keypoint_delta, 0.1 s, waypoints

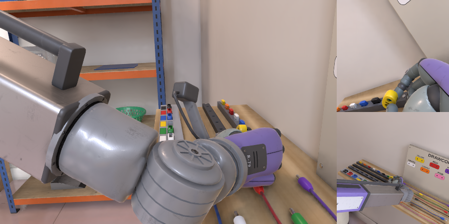R 109 164 405, -2 25 97, 100 0 2, 0, tips 18 36 104, 19 59 104, 7 33 78, -8 30 70, -17 31 63. Base. Camera 212, -1 28 96, 100 5 0

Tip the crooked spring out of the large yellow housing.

R500469513496566471505567471t500501499i501496497m500500499r500500498l501500500 B499500500
